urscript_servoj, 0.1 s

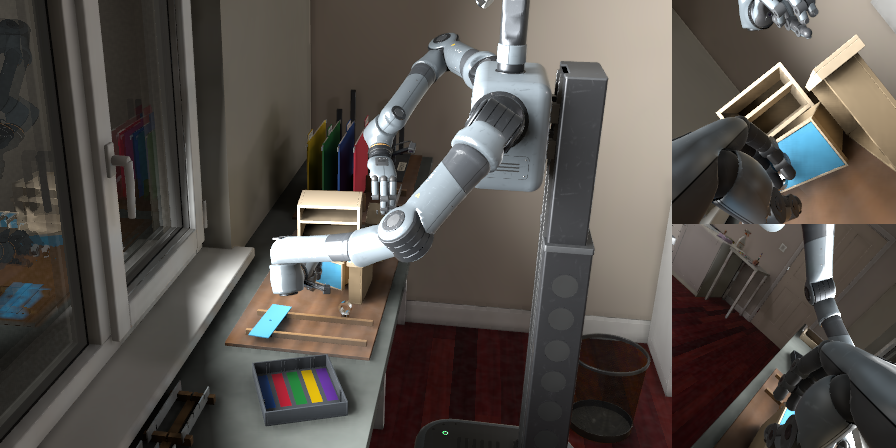R joints 66 84 -87 140 123 -29 -62, 330 -67 217, -5 25 -97, -17 95 26, 25, tips 17 26 124, 25 67 125, 6 67 125, -13 40 66. L joints 31 40 -49 71 133 -58 -101, 499 63 53, -1 -58 -81, 1 81 -58, 16, tips 16 -31 124, 25 -63 125, 6 -63 124, -13 -40 67. Torso joints 720. Base. Camera 99 1905 967, 17 -91 -37, -98 -18 1
servoj([1.1519, 1.4590, -1.5127, 2.4444, 2.1401, -0.5043, -1.0747]) # right
rq_move(190) # right
set_thumb([0.017, 0.026, 0.124]) # right
set_index([0.025, 0.067, 0.125]) # right
set_middle([0.006, 0.067, 0.125]) # right
set_ring([-0.013, 0.040, 0.066]) # right
servoj([0.5428, 0.6964, -0.8479, 1.2474, 2.3267, -1.0191, -1.7601]) # left
rq_move(213) # left
set_thumb([0.016, -0.031, 0.124]) # left
set_index([0.025, -0.063, 0.125]) # left
set_middle([0.006, -0.063, 0.124]) # left
set_ring([-0.013, -0.040, 0.067]) # left
set_torso([0.720])
set_base([0.000, 0.000, 0.0000])

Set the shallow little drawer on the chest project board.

servoj([1.1202, 1.5025, -1.4814, 2.4398, 2.1984, -0.5380, -1.1470]) # right
rq_move(189) # right
servoj([0.5515, 0.7229, -0.8415, 1.2690, 2.3275, -1.0339, -1.7382]) # left
rq_move(182) # left
set_thumb([0.016, -0.023, 0.124]) # left
set_index([0.025, -0.071, 0.125]) # left
set_middle([0.006, -0.071, 0.124]) # left
set_base([0.000, 0.000, 0.0003])
